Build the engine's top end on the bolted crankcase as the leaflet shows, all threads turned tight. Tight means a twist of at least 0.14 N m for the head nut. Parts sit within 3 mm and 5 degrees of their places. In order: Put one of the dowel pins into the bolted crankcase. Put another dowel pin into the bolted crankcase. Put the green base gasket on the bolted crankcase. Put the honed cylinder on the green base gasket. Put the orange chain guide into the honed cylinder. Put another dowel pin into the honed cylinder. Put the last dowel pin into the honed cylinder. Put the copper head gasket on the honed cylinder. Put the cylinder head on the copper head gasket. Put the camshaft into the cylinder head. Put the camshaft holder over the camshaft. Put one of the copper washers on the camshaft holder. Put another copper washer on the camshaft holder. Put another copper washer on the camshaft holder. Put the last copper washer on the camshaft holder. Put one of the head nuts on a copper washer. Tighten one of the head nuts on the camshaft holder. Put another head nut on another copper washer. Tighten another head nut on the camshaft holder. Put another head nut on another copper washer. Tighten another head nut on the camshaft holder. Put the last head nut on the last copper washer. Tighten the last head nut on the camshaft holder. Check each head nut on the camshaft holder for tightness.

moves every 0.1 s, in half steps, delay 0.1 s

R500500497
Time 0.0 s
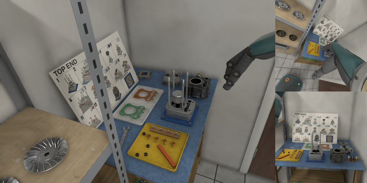C534 R553556320500600500428500570096t515488623i521606624m504606625r487607622l472604602e612506375

hold
R502500497500498500500
R505500494500496497500
R508498493496492495500
R509498491495488494500
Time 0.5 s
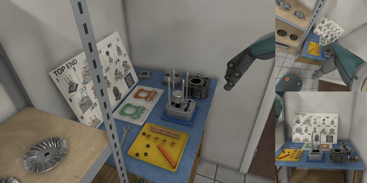C534 R553556320501600500427501568096t515488623i521606624m504606625r487607622l472604602e612506375

R513498492495486494500e494520525
R516498492493482492500e492526529
R518496493490478493500e494528532
R520494493489476492500e497530535
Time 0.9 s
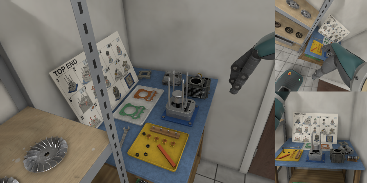C534 R556555319507600495420508559096t515488623i521606624m504606625r487607622l472604602e611510380

R524492495489472492500e496534536
R525490496489470492500e496540539
R527488500489466492500e496546542
R529488504488464493500e500550544
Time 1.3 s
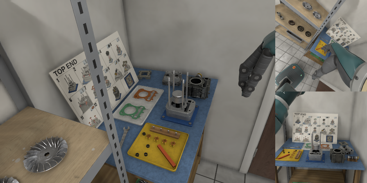C534 R562553318514598489410518540096t515488623i521606624m504606625r487607622l472604602e610517388

R533486509485462497500e502556548
R535484513484460498500e503564550
R535484520484458501500e506568546
R536486526483458503500e510574547
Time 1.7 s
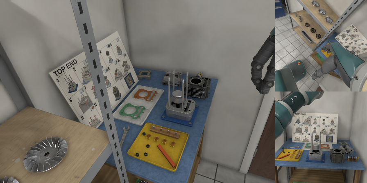C534 R569550321520597483403522510096t515488623i521606624m504606625r487607622l472604602e610529397

R538486533484458505500e514578545
R540488537485456511500e518582543
R541490542485456517500e523586539
R541494550486458519500e530590537
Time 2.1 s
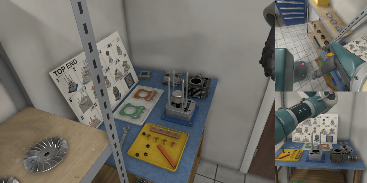C534 R577547329520596479404514476096t515488623i521606624m504606625r487607622l472604602e613545407

R543500554487460521500e536590532
R543504556489462525500e542594528
R543510559492466529500e545594520
R545516560494468532500
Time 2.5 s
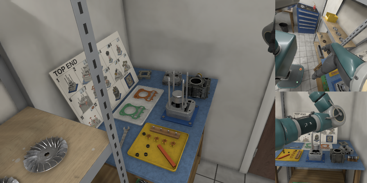C534 R586547342509596474414494449096t515488623i521606624m504606625r487607622l472604602e621564414

R547520557497470535500
R549524555500474537500e568586502
R550528554504476538500e577580497
R551530549509478539500e583574491
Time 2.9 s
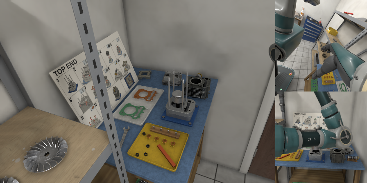C534 R595552355488595472431472433096t515488623i521606624m504606625r487607622l472604602e633584416

R553532543513482537500e585566485
R554532537517484535500e587558479
R554532532521486535500e586550474
R551530525527486534500e590542472
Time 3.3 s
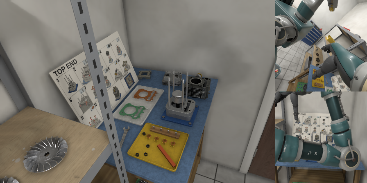C534 R606558365465591478450462422096t515488623i521606624m504606625r487607622l472604602e651598413

R549528518531486532500e591530467
R546524511533488529500e590520465
R535522510532492524500e586510464
R507522518527504517500e576504464
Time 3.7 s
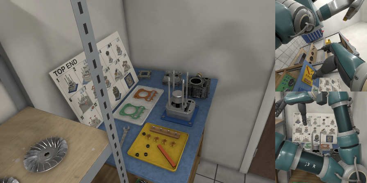C534 R615564370445583494466470411096t515488623i521606624m504606625r487607622l472604602e670605406

R467524538519524511500e568502465
R435532559509544504500e555502469
R423542575505556504500e545504469
R426548584505558504500e540506470
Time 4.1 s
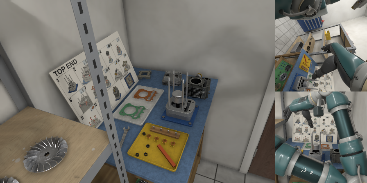C534 R607570381440579516449478417096t515488623i521606624m504606625r487607622l472604602e685605399

R439550587506554505500e537506470
R457548580508550506500e535504469
R476540564504542505500e535506469
R491530546494536505500e532504469
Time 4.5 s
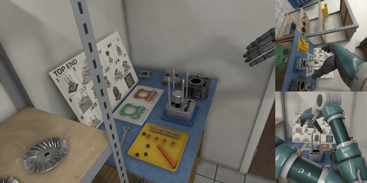C534 R596580400449576540422479441096t515488623i521606624m504606625r487607622l472604602e694604393

R501522533485530507500e532504469
R508516526482526507500e532502469
R511514523482524507500e532498469
R510514520482522507500e530494470
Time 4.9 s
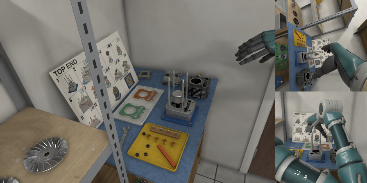C534 R596585407454578542414471459096t515488623i521606624m504606625r487607622l472604602e701603388

R509512519485520507500e527492473
R509510519486520505500e525490476
R510510517486518505500e524488478
R510510517488516503500e523486479
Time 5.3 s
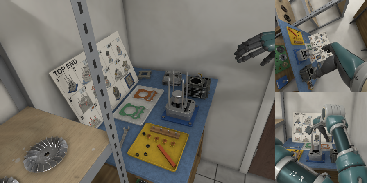C534 R599588412457581539410462478096t515488623i521606624m504606625r487607622l472604602e706600382

R509510514490516503500e520486480
R508508513492516504500e520486480
R507508510492514504500e519486481
R506506512492512504500e512484487
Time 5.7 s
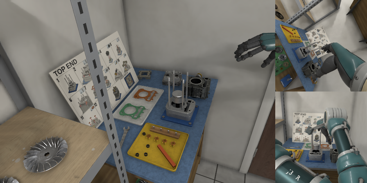C534 R601590416459583537409458492096t515488623i521606624m504606625r487607622l472604602e711596379

R505504511493510502500e514484488
R504504508493510502500e510486490
R504504505494508501500e509490491
R504504505496508502500e511488488
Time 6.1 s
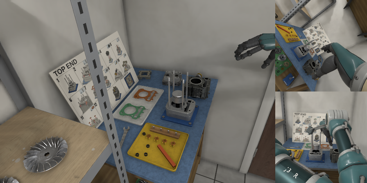C534 R602592419460584535410456501096t515488623i521606624m504606625r487607622l472604602e713593376

R502504507496506502500
R502502504496506502500e509490491
R500502503
R502502501499504502500
